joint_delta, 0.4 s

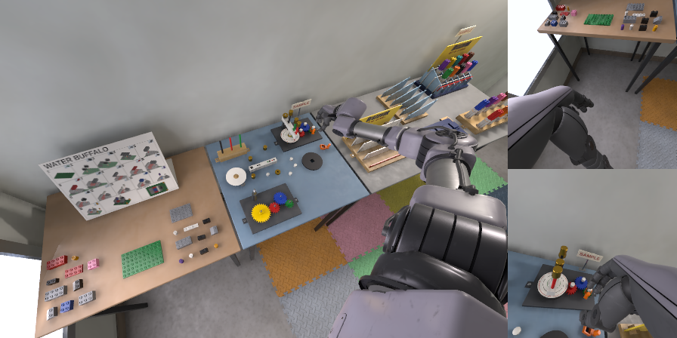R joints -25 68 74 44 -28 63, 354 -760 208, 13 10 -99, 60 -80 0, 38, tips 14 21 125, 23 73 126, 5 73 126, -11 40 66, -27 38 59. L joints -62 26 133 20 -56 35, 77 287 132, -41 -35 -84, -86 -17 49, 96, tips 15 12 123, 26 -105 124, 5 -106 125, -16 -106 122, -40 -102 103. Torso joints 621. Base. Head -53 60. Camera 200 -53 936, 30 -40 -87, -80 -60 0

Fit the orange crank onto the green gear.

R475555393824575223499t500500500i500499500m500500500r500500499l500500500 L500500500499499500500 B500500500
